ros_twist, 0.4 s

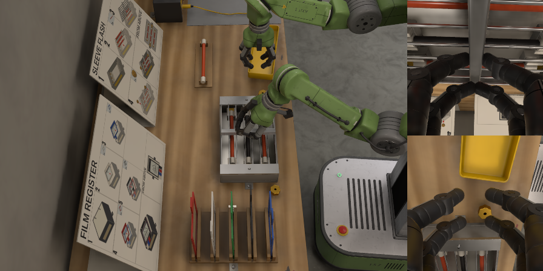R 528 -124 110, -1 0 -100, -100 -8 1, 22, tips 19 -19 147, 18 19 146, -18 19 146, -18 -19 146. L 557 118 77, 47 4 -88, -9 100 -1, 8, tips 18 13 146, 18 -12 146, -18 -5 144, -18 6 143. Base. Camera 540 963 1349, 9 -54 -84, -99 -9 -4

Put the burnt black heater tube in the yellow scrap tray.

right_twist: {linear: {x: 0.001, y: 0.000, z: 0.000}, angular: {x: 0.00, y: 0.00, z: 0.00}}
right_gripper: {position: 0.023}
right_thumb: {thumb_x: 0.000, thumb_y: 0.000, thumb_z: 0.000}
right_index: {index_x: 0.000, index_y: 0.000, index_z: 0.000}
right_middle: {middle_x: 0.000, middle_y: 0.000, middle_z: 0.000}
right_ring: {ring_x: 0.000, ring_y: 0.000, ring_z: 0.000}
left_twist: {linear: {x: 0.001, y: 0.000, z: 0.048}, angular: {x: 0.00, y: 0.00, z: 0.00}}
left_gripper: {position: 0.000}
left_thumb: {thumb_x: 0.000, thumb_y: -0.004, thumb_z: -0.002}
left_index: {index_x: 0.000, index_y: 0.005, index_z: -0.003}
left_middle: {middle_x: 0.000, middle_y: 0.004, middle_z: -0.003}
left_ring: {ring_x: 0.000, ring_y: -0.005, ring_z: -0.002}
cmd_vel: {linear: {x: 0.000, y: 0.000}, angular: {z: 0.000}}
